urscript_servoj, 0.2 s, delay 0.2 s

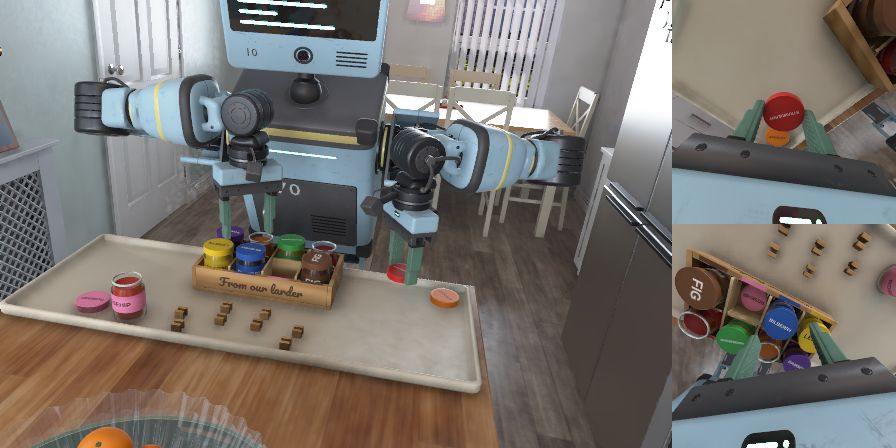R joints 135 17 -86 100 -74 95 -134, 444 -22 1027, 1 0 -100, 62 -78 0, 68. L joints 137 56 -96 118 103 -94 1, 443 260 990, 0 1 -100, -87 -50 -1, 53. Torso joints 377. Base. Camera 1264 259 1409, -91 -14 -39, -18 98 7
servoj([2.3584, 0.3047, -1.5088, 1.7524, -1.2890, 1.6582, -2.3466]) # right
rq_move(98) # right
servoj([2.3988, 0.9852, -1.6677, 2.0508, 1.7985, -1.6449, 0.0193]) # left
rq_move(133) # left
set_torso([0.377])
set_base([0.000, 0.000, 0.0000])

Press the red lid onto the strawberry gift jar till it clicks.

servoj([2.3393, 0.4424, -1.5419, 1.6201, -1.3283, 1.6960, -2.4890]) # right
servoj([2.4813, 0.7707, -1.6153, 2.1057, 1.9377, -1.6312, 0.4423]) # left
rq_move(158) # left
set_base([0.000, 0.000, 0.0002])
